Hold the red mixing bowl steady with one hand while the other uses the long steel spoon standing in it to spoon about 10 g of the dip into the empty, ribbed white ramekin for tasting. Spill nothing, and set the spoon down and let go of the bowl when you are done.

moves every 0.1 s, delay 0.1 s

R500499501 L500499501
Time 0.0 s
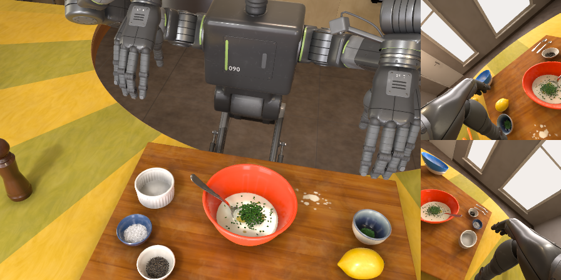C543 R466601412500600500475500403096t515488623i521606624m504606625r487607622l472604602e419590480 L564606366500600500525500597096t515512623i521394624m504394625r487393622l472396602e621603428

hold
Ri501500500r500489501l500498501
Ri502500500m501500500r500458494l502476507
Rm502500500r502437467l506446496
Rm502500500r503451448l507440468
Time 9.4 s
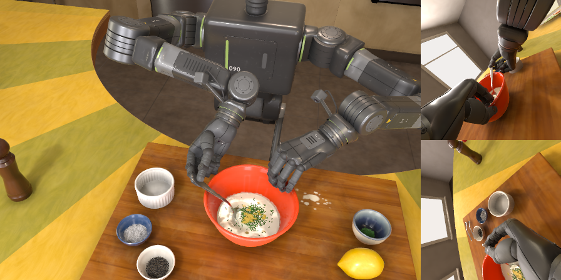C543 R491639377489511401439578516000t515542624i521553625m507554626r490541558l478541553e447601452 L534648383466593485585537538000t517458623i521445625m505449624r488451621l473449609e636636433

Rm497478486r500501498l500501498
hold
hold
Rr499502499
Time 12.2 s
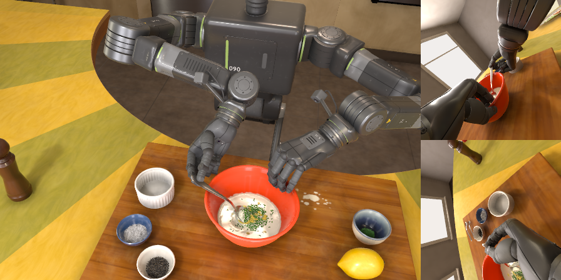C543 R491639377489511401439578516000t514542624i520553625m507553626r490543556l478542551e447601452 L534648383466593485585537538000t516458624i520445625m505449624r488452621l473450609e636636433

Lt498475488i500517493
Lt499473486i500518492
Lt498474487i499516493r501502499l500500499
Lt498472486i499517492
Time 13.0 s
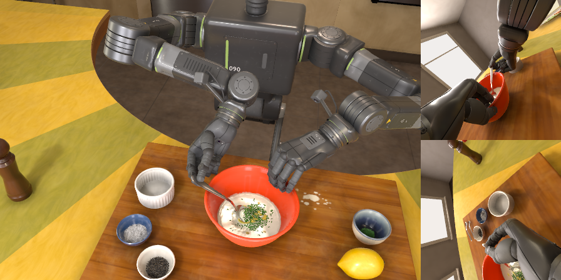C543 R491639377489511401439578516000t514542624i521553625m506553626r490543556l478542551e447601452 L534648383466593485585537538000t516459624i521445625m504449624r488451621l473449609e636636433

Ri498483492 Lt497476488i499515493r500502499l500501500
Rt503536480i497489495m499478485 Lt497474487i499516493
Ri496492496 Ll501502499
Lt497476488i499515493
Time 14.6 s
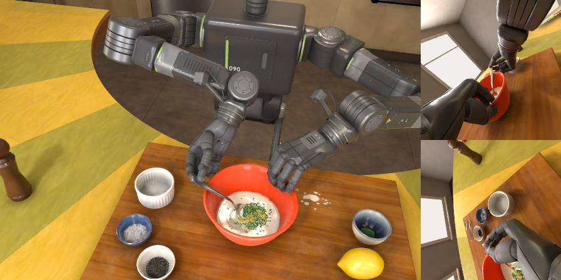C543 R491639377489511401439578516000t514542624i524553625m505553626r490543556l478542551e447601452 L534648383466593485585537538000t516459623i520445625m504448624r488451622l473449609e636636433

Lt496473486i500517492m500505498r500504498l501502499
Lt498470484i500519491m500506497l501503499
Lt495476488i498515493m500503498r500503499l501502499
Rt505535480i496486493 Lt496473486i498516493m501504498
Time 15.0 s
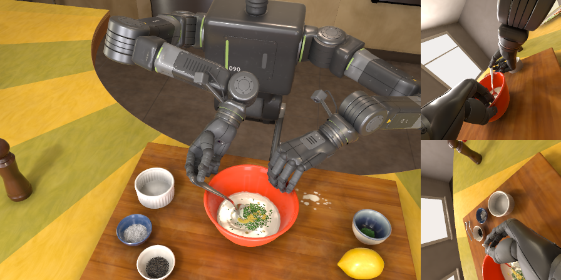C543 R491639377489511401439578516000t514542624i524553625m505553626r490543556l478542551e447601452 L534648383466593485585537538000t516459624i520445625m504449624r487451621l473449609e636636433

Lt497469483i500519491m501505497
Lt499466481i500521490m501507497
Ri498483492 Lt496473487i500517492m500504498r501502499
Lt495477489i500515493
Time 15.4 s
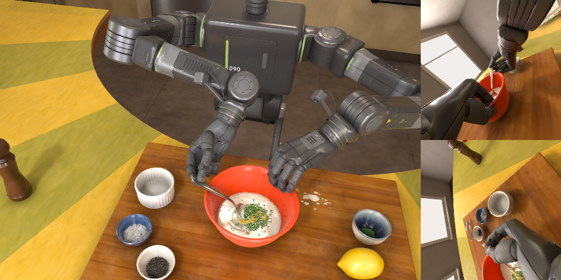C543 R491639377489511401439578516000t514542624i522553624m505553625r490543556l478542551e447601452 L534648383466593485585537538000t516459624i521445625m504449624r487451622l473449609e636636433

Li499515494
R500499501500500499500i497485493 Lt496471484i498517492r500503498
R502500501502502497500 Lt495476489i499515494m500503499
R504501500503504493500 Lt494474487m500503498
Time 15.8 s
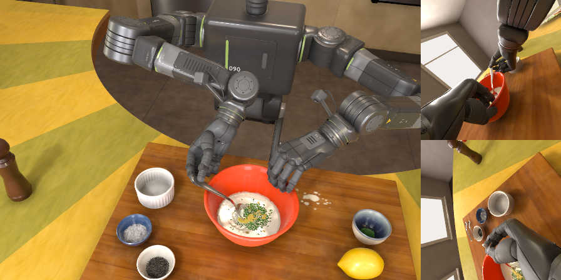C543 R491639377488512401440578517000t514542624i521553625m505553625r490543556l478542551e448602452 L534648383466593485585537538000t517460624i525445625m504449624r487451621l474449609e636636433

R506502500504506488500i498483492 Lt494470484i495516493m501504498
R504501499503505485500 Lt494474487i498515493m501503498
R500500501501503483500i497485493m499477485 Lt496471485i499518492m501505498r501504498
R494499502498501482500i496491496
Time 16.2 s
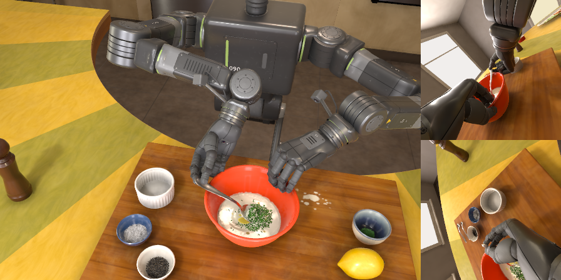C543 R493640376485518403456587523000t514541624i525552624m506553626r490543556l478542551e447604451 L534648383466593485585537538000t517459624i524445626m505449624r487452621l473450608e636636433

R491500503496500482500i496490495m499477484 Lm500504498r501503499
R490500503495500482500i497486493 Lt492466481
R489501503495500482500i497487494 Lt492464480i491518491r501503499
R489500504495500482500i497486493 Li492519490l501501500
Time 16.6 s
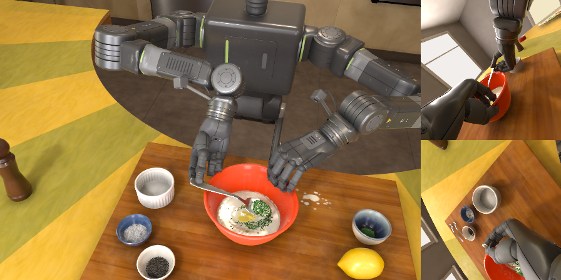C543 R490641377489516402478596518000t514542624i523553624m505553625r490543556l478542551e437608455 L534648383466593485584537539000t520460624i529446625m505450624r488452621l473449609e636636433

R488499504496500482500 Lt492464479l502502499
R488492504496500483500i497487494 Lt491468482i494517492m500502499l503503499
R487480504496500485500e479501515 Lt497467481i500521490m500507497
R480473505497498488500e474497521 Ll502502499
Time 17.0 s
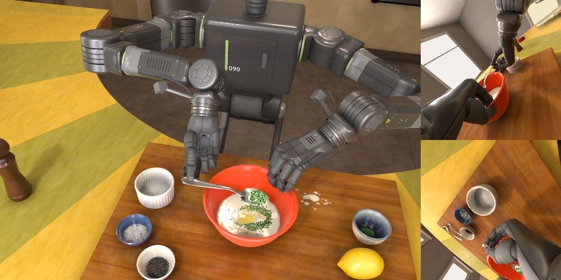C543 R485638378492513401500599513000t514541624i526552624m506553625r490543556l478542551e427612460 L533648383466593485585537538000t514458623i521445625m504448625r488451622l474449609e636636433

R467474507498495492500t505536480i495490496e467498529 Lt496473486i499519491m500505497l501501499
R452483510499492496500 Lt495474487i498518492m500504498r501504498l500501499
R443488511499490499500 Lt494478489i499516493m500503498l500501499
R439495511500489500500i496486493 Lt495476488i501516493m501504498
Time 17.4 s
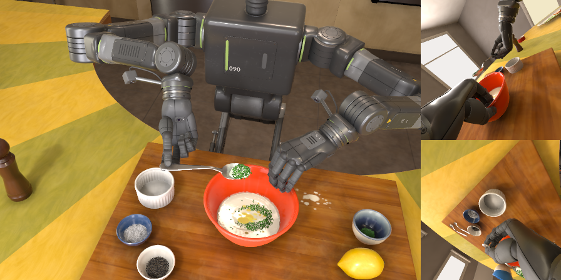C543 R470630381502511401506599511000t514542624i524554625m505553625r490543556l478542551e413613474 L533648383466593485585537538000t514459623i519445625m504448625r488451622l474448608e636636433

R439499510500489500500t506535481i496484493 Lt496476488
R439503510500489500500 Lt496473486i498517492l499500500
R440508511500489501500i498483492e476513544 Lt496469484i497519491m500505498r501505498
R444510511500490504500i499481490m499478485 Lt498466481i498520490m500506497r501505497
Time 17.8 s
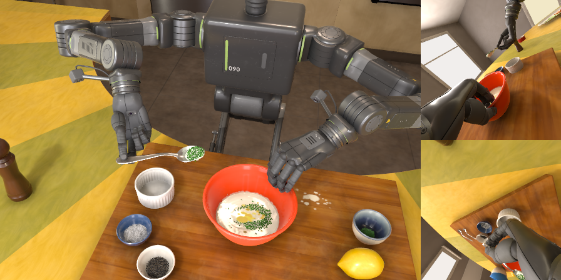C543 R447632385517511402504599512000t515542624i520554625m505552625r490543556l478542551e401619491 L533648383466593485585537538000t514459623i519445625m505448625r488451622l474448608e636636433

R451509509499491510500 Lt498470484i500519491m500505497
R465504507499492515500t504535480i498483491 Lt499468482i501521490m500507497r501506497l501502499
R484497505498495519500t504536480i497487494 Lt498470483i501520490m500506497r500504498
R499491503498498521500i496490496 Lt498469483l500501500
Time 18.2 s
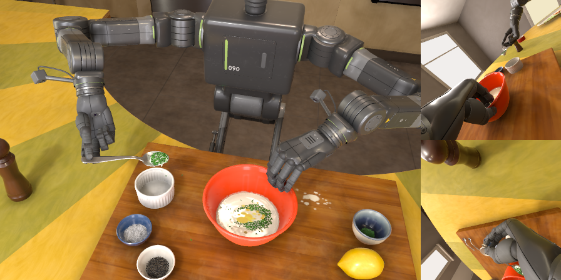C543 R432634388525514404486598511000t515541624i526551624m506553625r490543556l478542551e398621500 L533648383466593485585537538000t515459623i520445625m504448625r488451621l474448608e636636433

R508488502498500522500i496492497 Li499519491
R511487502498501521500i496488495 Lt496477489i501515493m501504498
R513487502497501521500 Lt496478490i500515494m501503499
R515487503497500521500i496487493 Lt496473487i498516493m500504498l499501500
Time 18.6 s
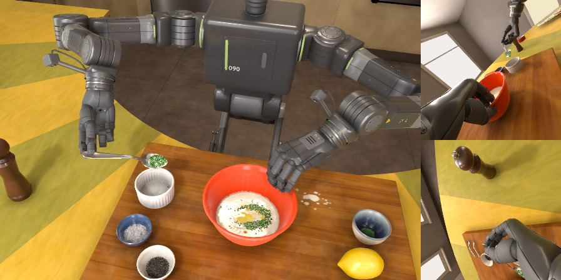C543 R436630388520518404458590508000t515541624i523553625m506552625r490543556l478542551e400617496 L533648383466593485585537538000t515459624i521445625m505448625r487451621l474448609e636636433

R516488503498500522500i497486493 Lt495477489i499514494m500503499
R518488503498500522500 Lt495475487i497515493m500503498
R520488503498500521500e512484482 Lt496471485i497517492m500504498r501505498l500502499
R521489503497500521500 Lt496475488i499515493m500503498r501504498
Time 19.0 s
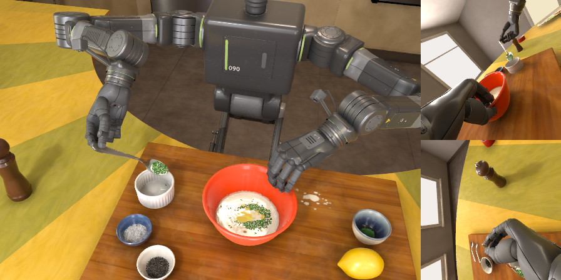C543 R442626389515520403434575506000t515541624i524552624m506552625r490543556l478542551e403613489 L533648383466593485585537538000t515459624i520445625m504448625r487451622l473448609e636636433

R522489503497500521500i496488495 Lt497472486i499517492m500505498r501505498
R524491504497500521500 Lt496477490i499514494m500503499r501504498
R525490504498500521500 Lt496476488i500515493m500504498
R525492504498501521500i497485493 Lt499472486i502518492m501506497
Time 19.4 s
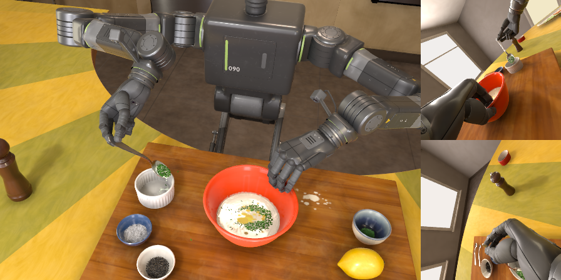C543 R451623390509521403415553503000t515541624i523553625m506552625r490543556l478542551e409607482 L533648383466593485585537538000t514459624i519445625m504448625r488451621l473449608e636636433

R526491504497500522500 Lt497477489i501515494m501504498
R524492504497500520500i496488494
R519493503498500516500i494493496 Lt497473487i498516493
R513495503499500510500 Lt497470484i497518491m500505497
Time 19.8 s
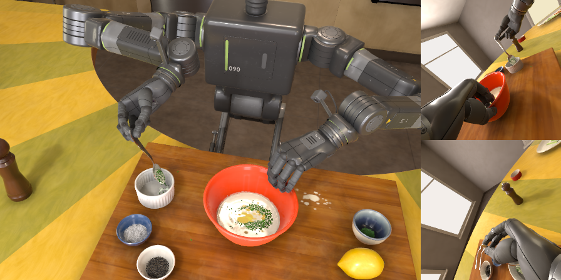C543 R460620391503519402404529502000t515541624i526553625m506552625r490543556l478542551e417602474 L534648383466593485585537538000t515459624i522445625m505448625r488451621l474449608e636636433

Rt505536480i495488495 Lt498466481i497520490m500506496r501505498
R501499502500500501500i495485493 Lt497470484i497518491m500505497r501504498
Lt498466481i497519490r501505498
Lt496469484i496517492r500504498
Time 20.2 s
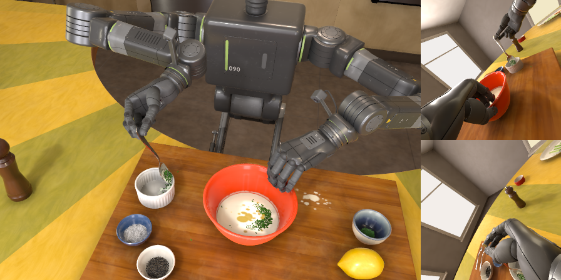C543 R461619391503519402403525502000t515541624i524553625m506552625r490543556l478542551e418601472 L533648383466593485585537538000t517460624i524446625m504449624r488451622l474448608e636636433

Lm500503499
Lt496470484m500504498
Lt496465480i493518491
Lt494469484i492513494m500501499l499503499
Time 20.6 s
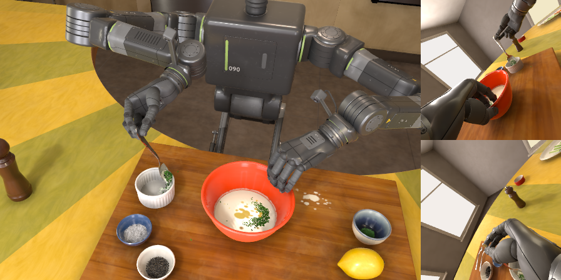C543 R461619391503519402403525502000t515541624i524553625m506552625r490543556l478542551e418601472 L533648383466593485585537538000t517460624i525447625m504449624r487450622l474447609e636636433

Lt494474487i495513494m500501500
Lt498473486i500517493m501505498r502506497l502503499
Lt499469483i500519491m501506497l502503499
Lt500467482m501507496r501506497
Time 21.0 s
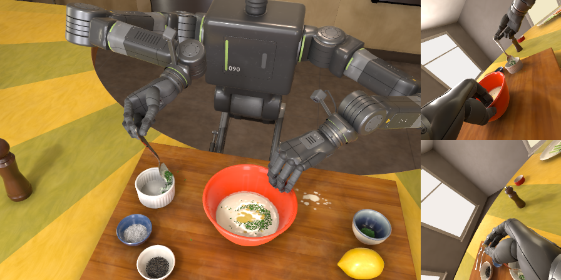C543 R461619391503519402403525502000t515541624i524553625m506552625r490543556l478542551e418601472 L533648383466593485585537538000t514459623i518446625m504448625r488451621l473448608e636636433

Li501520490
Lt498470485i498518492m500504498r501504498l500502499
Li498517492
Lt496477489i498514494m500502499
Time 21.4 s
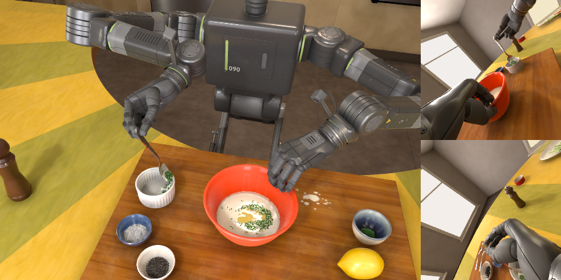C543 R461619391503519402403525502000t515541624i524553625m506552625r490543556l478542551e418601472 L533648383466593485585537538000t515459624i521446625m504449624r488451621l474449608e636636433

Lr500503498
Lt497474487i500516493m500504498
Lt499471485i501518492m500505498
Lt500467482i501520490m500506497r501504498
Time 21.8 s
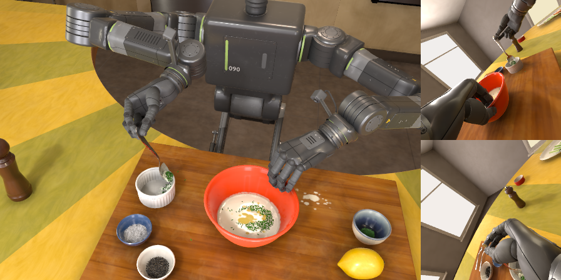C543 R461619391503519402403525502000t515541624i524553625m506552625r490543556l478542551e418601472 L533648383466593485585537538000t514459623i518445625m504448625r488451621l473449608e636636433

Lt500468482
Lt500468483i501521490m501507497
Lt497475488i500517493m501504498r500502499l500501500
Rt506536480i496484493m499479486 Lt497472486i499518492m500505498l499501500
